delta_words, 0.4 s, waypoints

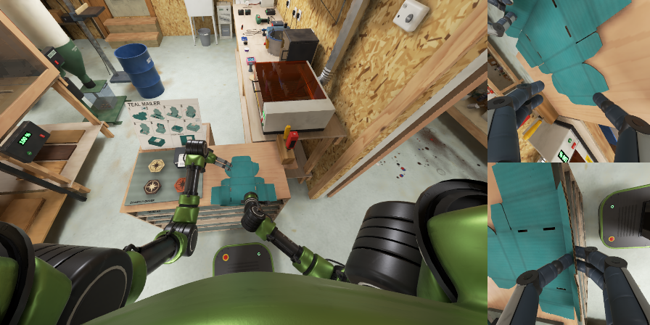R 32 834 264, 0 97 23, 3 23 -97, 0, tips 0 -2 142, 12 12 145, -12 13 145. L -109 760 450, 61 79 3, -69 52 50, 74, tips 0 46 146, 12 -44 147, -12 -47 147. Base. Camera 1761, 0 85 53, 100 0 0

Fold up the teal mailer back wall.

R left 1 up 65 away 67 tipnear 12 ccw 1 tipright 1t500515491i500485493m500484493 L left 29 down 22 away 27 tipnear 20 ccw 20 tipright 14 close 17t500490500i500508500m500508500 B500500500
